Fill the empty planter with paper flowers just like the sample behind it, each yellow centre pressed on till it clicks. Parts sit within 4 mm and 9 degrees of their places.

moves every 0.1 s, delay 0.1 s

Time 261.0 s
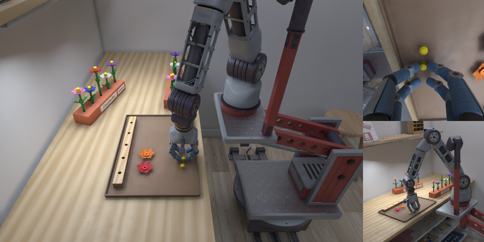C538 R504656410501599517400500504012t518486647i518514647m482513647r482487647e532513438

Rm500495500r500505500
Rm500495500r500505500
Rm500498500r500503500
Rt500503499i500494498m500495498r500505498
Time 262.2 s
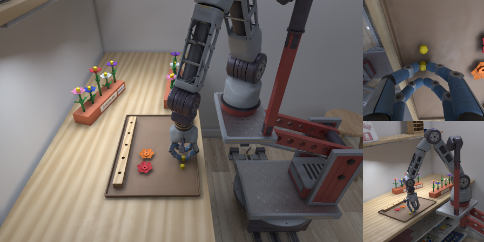C538 R504654410501599517400500504012t518485646i518513646m482506647r482493646e533512439

R494483515
R491481523
R487479532
R486478540
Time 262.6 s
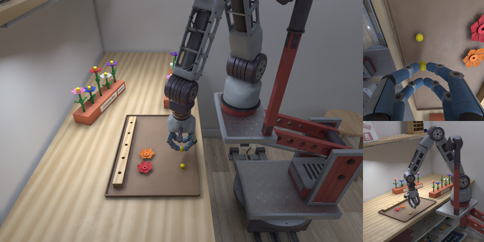C538 R502647416501599517400500504012t518485646i518513646m482506647r482493646e535508447

R486477544
R486476545
R486477546
R488477547
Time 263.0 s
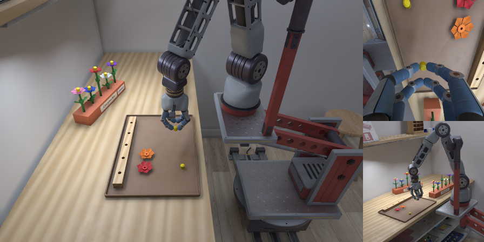C538 R496637435501599516400500504012t518485646i518513646m482506647r482493646e540502462

R489478547
R490478547
R490478548
R491478548
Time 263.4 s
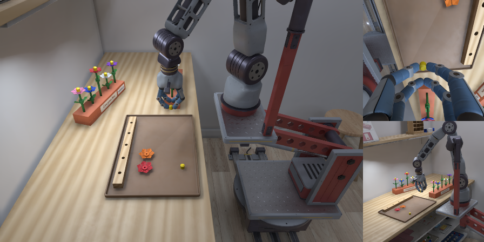C538 R491627455501599516400501504012t518485646i518513646m482506647r482493646e549498475

R492480548
R493480549
R494481550
R495481550
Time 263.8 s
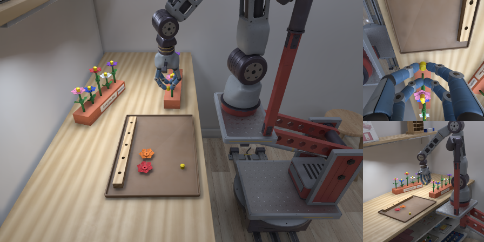C538 R488618476501599516400500504012t518485646i518513646m482506647r482493646e558497481

R496482550
R497483550
R497485551501499500500
R499486552
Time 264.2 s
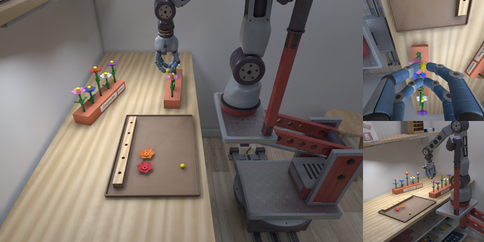C538 R486611498501599516400500504012t518485646i518513646m482506647r482493646e564496483

R500488552
R501490552
R502492553
R503494554
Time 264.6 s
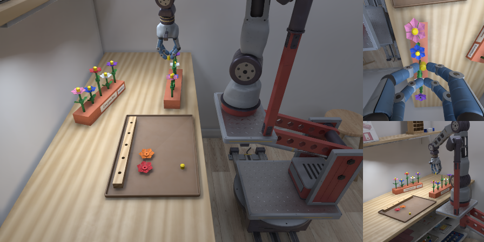C538 R486605520501599516400500503012t518485646i518513646m482506647r482493646e563496484

R504497554
R505500553
R507503552
R507507551
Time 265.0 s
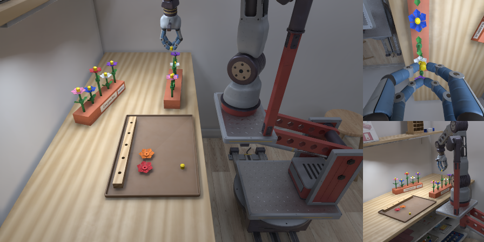C538 R488603543501599516400500503012t518485646i518513646m482506647r482493646e558497489

R508511545
R508514538
R506514529
R504514520501500500500
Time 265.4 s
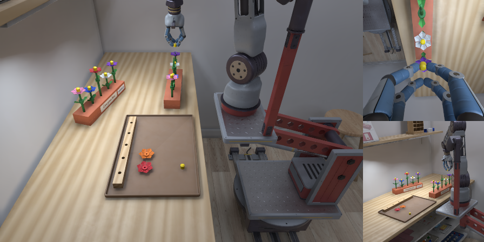C538 R492607562501599516400500503012t518485646i518513646m482506647r482493646e552498497

R502511511
R501508505
R500505502
hold
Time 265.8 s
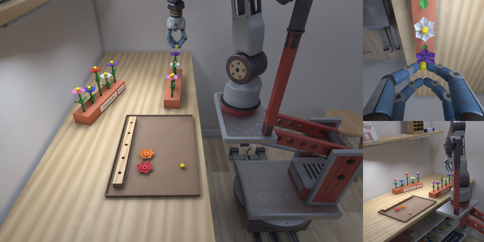C538 R493612568500599517400500503012t518485646i518513646m482506647r482493646e549499502

hold
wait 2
R499501500
R498503500
R496505500
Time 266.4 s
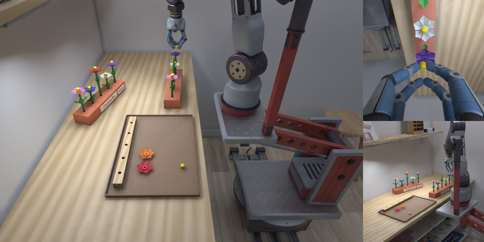C538 R493613568501598517400500503012t518485646i518513646m482506647r482493646e548500502

R496506500
R497506501
R499506500
R500505500
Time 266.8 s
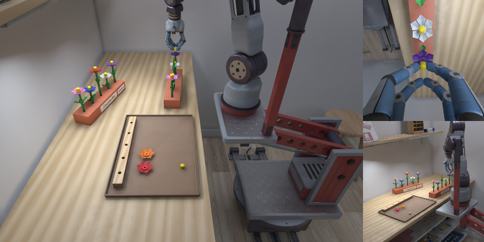C538 R492615569501598517400500503012t518485646i518513646m482506647r482493646e546500503

R500505500
R500505500
R500505500t500504499i500496499
R500505500
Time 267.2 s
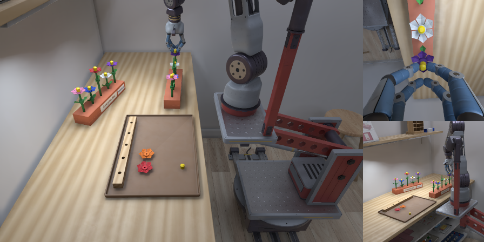C538 R492618569501598517400500503012t518485646i518513646m482506647r482493646e545501504

R500504500
hold
hold
hold
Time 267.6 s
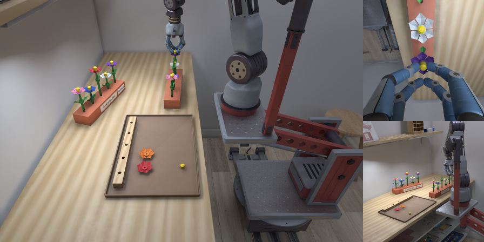C538 R492619569501598517400500503011t518486646i518514647m482506647r482493646e545501505

R500501500t500501499i500498499m500498499r500502499
Rt500499500i500499500m500499500r500501500
R500501500i500501500m500501500r500499500
Rm500501500
Rt500499500i500502500m500501500r500499500
R500500500i500502500m500502500r500498500
R500495500t500496500i500504500m500504500r500496500
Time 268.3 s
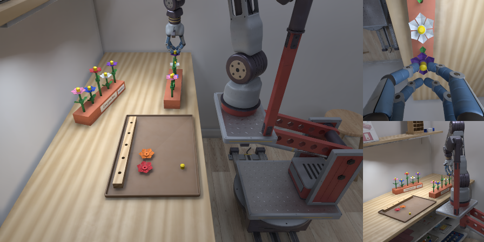C538 R492619568501598517400500503014t518485646i518515647m482508647r482492647e545501505

R500490500m500507500r500493500
R500489500t500498500i500501500m500508500r500492500
R500491501t500501500
R500494500m500504500
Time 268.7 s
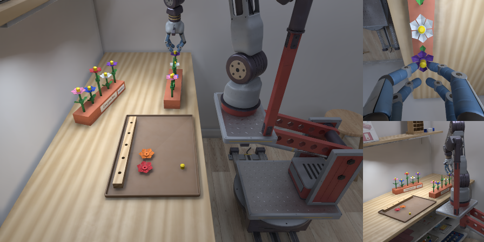C538 R492616569501598517400500503021t518481646i518518647m482513647r482486647e546500504

hold
R500500500
hold
Rt500501500i500498500m500498500r500502500
R500501500t500504500i500495500m500495500r500505500
R500502500t500504500m500495500r500505500
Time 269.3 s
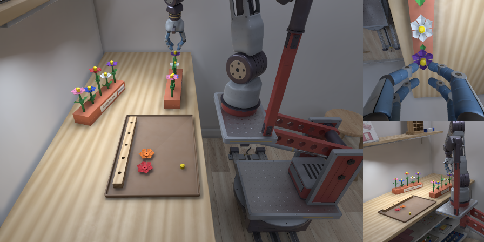C538 R492615569501598517400500503018t518483646i518517647m482517647r482483647e547500503

Rt500504500i500495500m500495500r500505500
Rt500504500i500495500m500494500r500505500
Rt500504500i500495500m500495500r500505500
Rt500504500i500495500m500494500r500506500
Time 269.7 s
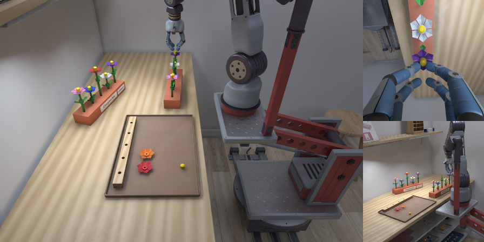C538 R492615569501598517400500503008t518488646i518512647m482511647r482489647e546500503

R500501500t500504500i500495500m500495500r500506500
R500503500t500504500i500495500
R500505500t500504500
R501507500t500507497i500488495m500486494r500513494
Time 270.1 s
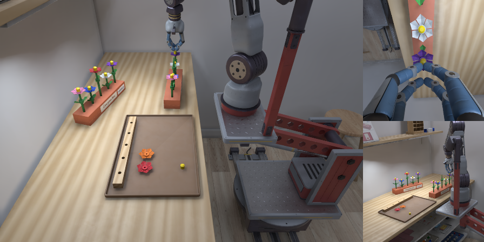C538 R492616569501598517400500503000t518492647i518507647m482507648r482493648e546500504

R501509500t500506497i500490495m500488495r500511495
R500511500
R500513500t500505498
R501515500
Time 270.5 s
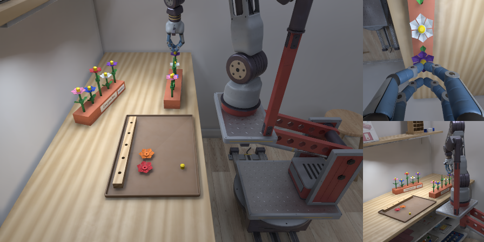C538 R492617569500599517400500503000t518494646i518508647m482506647r482494647e546501504

R501514500
hold
R501508499
R501504499
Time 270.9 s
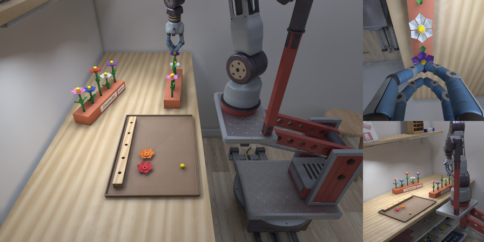C538 R491618569500599517400499503000t518494645i518509647m482506647r482494647e545501505

R501500500
R501497501i500487495m500488494r500512494
Rt500507497i500486494m500487493r500513493
Ri500486494
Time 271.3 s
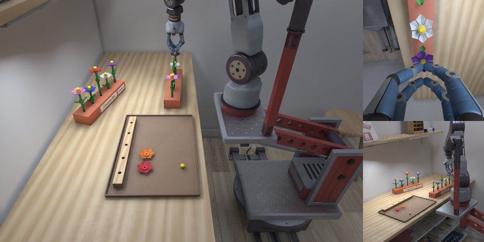C538 R492617569501599517400500503000t518493646i518507647m482506647r482494647e546501504

Rt500505498i500491496m500490495r500510495
hold
R500500500t500504498i500492496m500490496r500510496
R500498500t500498500i500500499m500498498r500502498
R500496500t500485501i500514500m500514500r500486500
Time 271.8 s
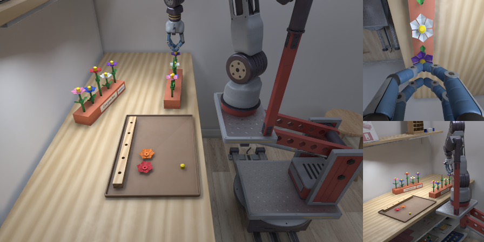C538 R492616569501599517400500503000t518493646i518505646m482506647r482494647e546500504

R500492500t500477501i500524501m500524500r500476500
R500490499t500479500i500523500m500523500r500477500
R499488495i500515500
R498487489
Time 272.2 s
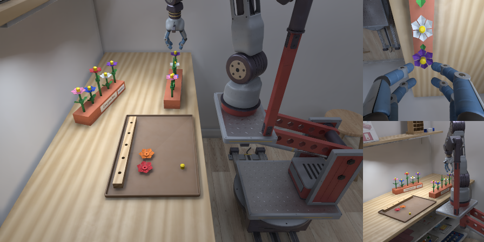C538 R492613568501598517400500503039t518471647i518526647m482527647r482473647e547500503

R497488479i500503500
R496490468
R495492457499501500500
R493494450
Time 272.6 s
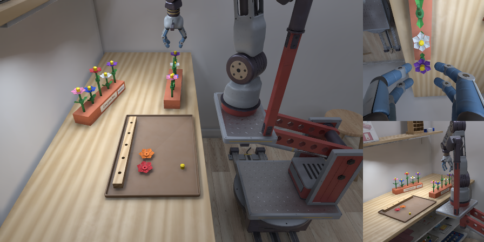C538 R490608557501598518400500504046t518469646i518531646m482531647r482470647e551498496

R493497446498502500500
R493499445497502500500
R493501445
R493502445498502500500
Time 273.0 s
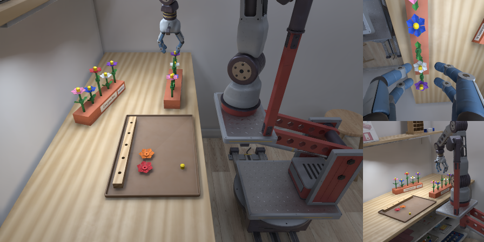C538 R487607534501599515400500506046t518469646i518531646m482531647r482469647e558497488

R493504445497502501500
R493505445497502501500
R493506445497502500500
R492508445
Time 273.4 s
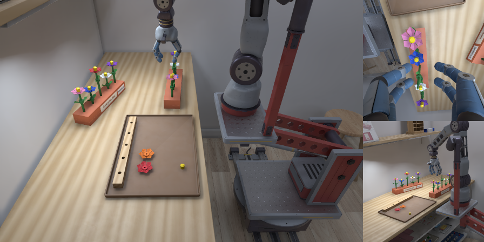C538 R485608510501599513400500509046t518469646i518531646m482531647r482469647e562496485

R493509445497501500500
R493510445497502501500
R493511446497502501500
R492512446497502500500
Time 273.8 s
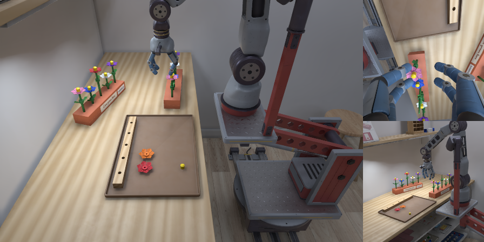C538 R482612487501599510401499511046t518469646i518531646m482531647r482469647e559497483

R493512446497502500500
R493513445497502500500
R492514446
R492516446498502500500
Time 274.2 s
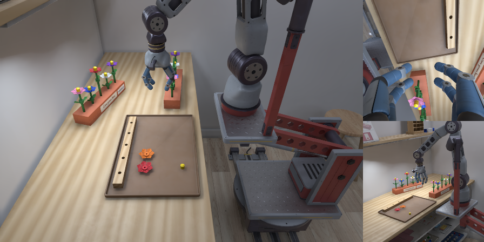C538 R479617464501600508401500514046t518469646i518531646m482531647r482469647e552497480

R493517446497502501500
R493518447497502501500
R492518448497502500500
R492519448497502500500
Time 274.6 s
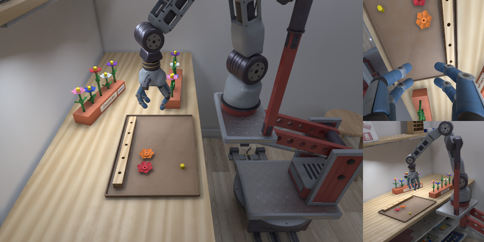C538 R476624441501600505401500517046t518469646i518531646m482531647r482469647e541500471

R493521448
R493522448498501501500
R493523449497502501500
R494524452
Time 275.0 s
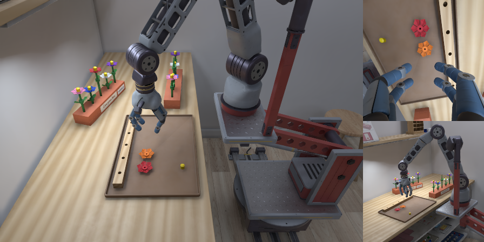C538 R473633418500600503402500519046t518469646i518531646m482531647r482469647e530506458

R495524457498501500500
R496523463
R496520472
R497518479
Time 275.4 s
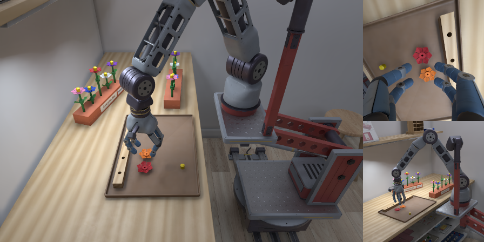C538 R471643401501600501402500520046t518469646i518531646m482531647r482469647e522514445

R498513488
R499509494
R500504499
R500502500
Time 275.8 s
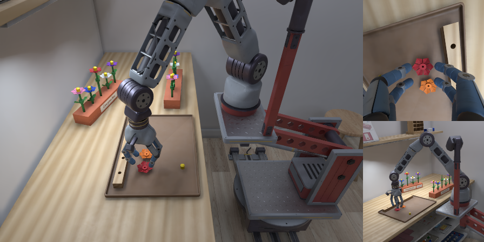C538 R470649396500600501402500520046t518469646i518531646m482531647r482469647e518518440

R500500500
hold
hold
R500506500499500501500
R501512499
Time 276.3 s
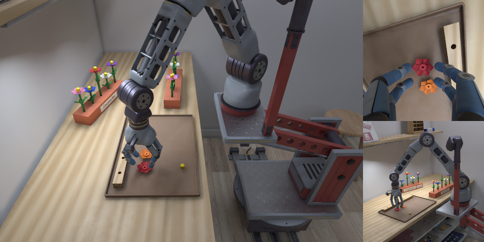C538 R470649396500600500402500520046t518469646i518531646m482531647r482469647e518519440

R501516499
R501515499
R500513500
R500508500
